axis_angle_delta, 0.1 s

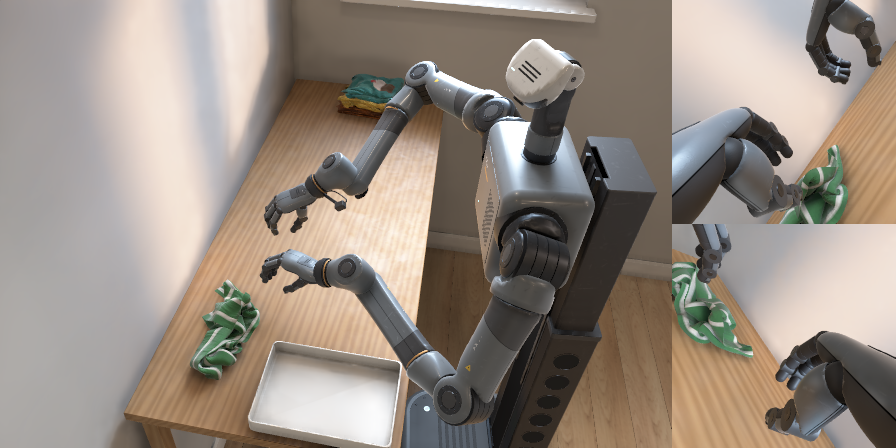R 598 -162 140, 23 -2 -97, 92 33 21, 33, tips 17 22 124, 26 72 124, 6 72 124, -15 72 121. L 578 34 148, 55 -3 -83, -74 43 -51, 34, tips 17 -22 124, 26 -72 125, 6 -72 124, -15 -72 121. Base. Camera 367 1010 1208, 6 -75 -66, -100 -9 1

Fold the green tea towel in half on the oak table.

right position: 1.8 1.2 -0.2; rotation: 0.16 0.99 0.00 2.1; gripper: 3.3; thumb: 0.0 0.1 0.0; index: 0.0 0.0 0.0; middle: 0.0 0.0 0.0; ring: 0.0 0.0 0.0
left position: 1.7 2.8 -1.0; rotation: 0.08 -0.89 -0.45 3.3; gripper: 3.4; thumb: 0.0 0.0 0.0; index: 0.0 -0.1 0.0; middle: 0.0 0.0 0.0; ring: 0.0 -0.1 0.0
base: 0.0 0.0 0.0
